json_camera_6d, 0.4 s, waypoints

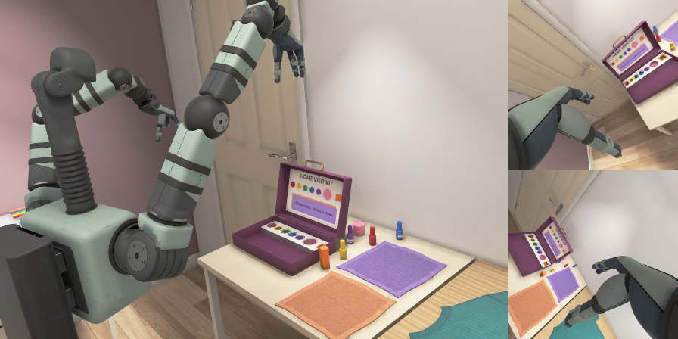R 84 -230 1067, 11 95 30, 59 -31 74, 81, tips 13 -11 103, 20 89 104, 5 90 105, -9 34 56. L -283 -115 1446, 11 95 30, -59 31 -74, 81, tips 13 11 103, 20 -89 104, 5 -89 105, -9 -34 56. Base. Camera 798, -11 -95 -30
{"right": {"position": [0.084, -0.230, 1.067], "rotation": [-0.798, -0.098, 0.595, 0.593, -0.307, 0.744], "gripper": 0.081, "thumb": [0.013, -0.011, 0.103], "index": [0.020, 0.089, 0.104], "middle": [0.005, 0.090, 0.105], "ring": [-0.009, 0.034, 0.056]}, "left": {"position": [-0.283, -0.115, 1.446], "rotation": [0.798, 0.098, -0.595, -0.593, 0.307, -0.744], "gripper": 0.081, "thumb": [0.013, 0.011, 0.103], "index": [0.020, -0.089, 0.104], "middle": [0.005, -0.089, 0.105], "ring": [-0.009, -0.034, 0.056]}, "base": [0.000, 0.000, 0.000]}

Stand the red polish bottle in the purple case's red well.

{"right": {"position": [0.084, -0.231, 1.066], "rotation": [-0.798, -0.098, 0.595, 0.593, -0.309, 0.744], "gripper": 0.081, "thumb": [0.013, -0.010, 0.103], "index": [0.020, 0.089, 0.104], "middle": [0.005, 0.090, 0.105], "ring": [-0.009, 0.034, 0.056]}, "left": {"position": [-0.266, -0.009, 1.534], "rotation": [0.801, 0.221, -0.556, -0.597, 0.345, -0.724], "gripper": 0.081, "thumb": [0.013, 0.010, 0.103], "index": [0.020, -0.089, 0.104], "middle": [0.005, -0.089, 0.105], "ring": [-0.009, -0.033, 0.056]}, "base": [0.000, 0.000, 0.000]}
